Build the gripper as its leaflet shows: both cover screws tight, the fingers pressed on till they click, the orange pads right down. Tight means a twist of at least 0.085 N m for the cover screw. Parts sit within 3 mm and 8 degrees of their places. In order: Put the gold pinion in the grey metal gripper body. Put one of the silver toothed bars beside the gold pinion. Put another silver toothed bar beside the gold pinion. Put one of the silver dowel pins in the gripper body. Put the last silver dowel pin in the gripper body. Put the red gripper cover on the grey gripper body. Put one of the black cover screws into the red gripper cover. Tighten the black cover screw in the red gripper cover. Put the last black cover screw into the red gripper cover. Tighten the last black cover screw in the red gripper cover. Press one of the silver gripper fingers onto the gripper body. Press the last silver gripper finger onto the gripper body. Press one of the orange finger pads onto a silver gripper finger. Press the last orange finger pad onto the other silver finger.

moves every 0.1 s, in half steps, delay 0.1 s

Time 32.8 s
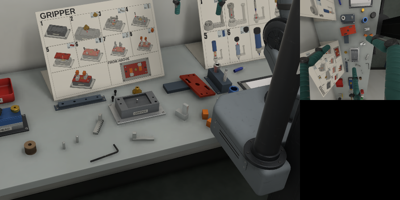C538 R545655561501600504588501452128e582570514

hold
B500504500
B500516500
B500531500
B500544499
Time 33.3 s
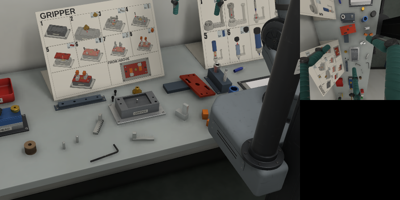C538 R542655560501600504588501452128e579570514

B500553499
B500558500
B500557500
B500551499
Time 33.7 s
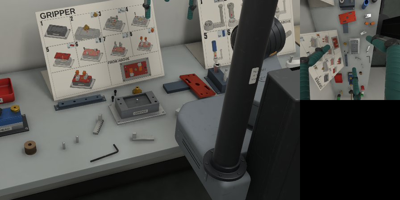C538 R520655551501600504588501452128e559570506

B500541499
B500528500
B500513500
hold
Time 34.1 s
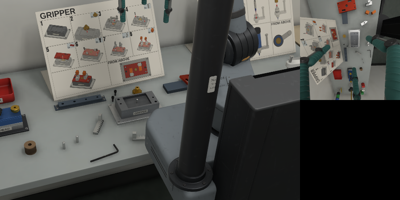C538 R504655545502600504588500452128e542570499

hold
hold
hold
hold
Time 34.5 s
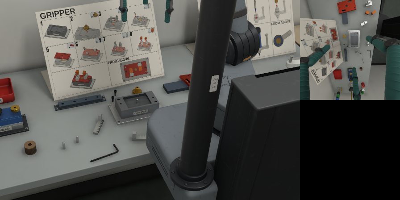C538 R505655546501600504587501452128e542570499

hold
hold
hold
hold
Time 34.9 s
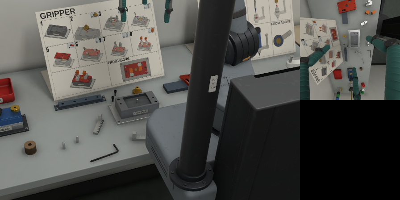C538 R505655545501600504587501452128e541570499

R500502500
R500512500e500512500
R500526500e500526500
R500538500e500538500
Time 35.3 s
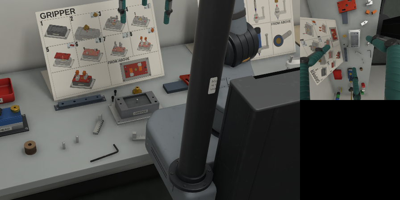C538 R505657545501600504588501452128e541571499

R500548500e500542500
R500552500e498544501
R500550500e500544500
R500544500e500544500
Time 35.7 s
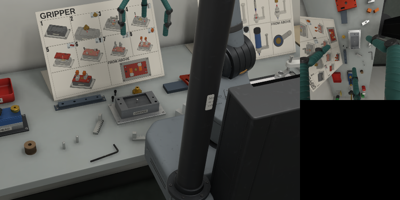C538 R505667545501600504587501452128e541580499

R500542500e500544500
R500542500e500542500
R500542500e500542500
R500540500e500542500
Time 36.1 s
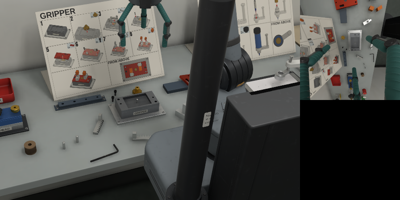C538 R505676545501600504588501452128e541589499

R500538500e500542500
R500534500e502540499
R500522500e501534497
Re501516497
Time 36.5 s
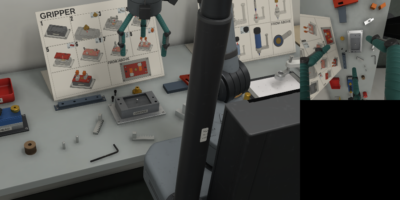C538 R505684545501600504588501452128e541598499

hold
hold
hold
hold
